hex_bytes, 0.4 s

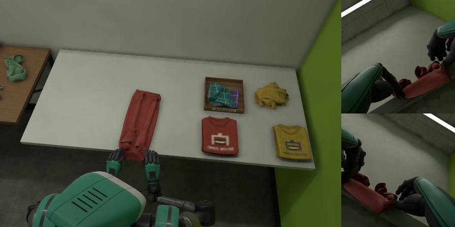R -87 1459 732, -12 23 97, -2 -97 23, 13, tips 15 48 124, 21 81 125, 4 70 125, -12 73 121, -27 74 109. L -221 1460 739, 30 24 92, -8 97 -23, 0, tips 7 -71 113, 20 -37 119, 4 -83 125, -13 -63 122, -28 -65 109. Base. Camera 2262, 2 82 57, 100 -2 0

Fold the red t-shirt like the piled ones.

800800800800800800F258008008007FF7AF8008007AE8018007AE8007FE7A8800800800800800800800FFF800800800800800800800800800800800800800800800800800800
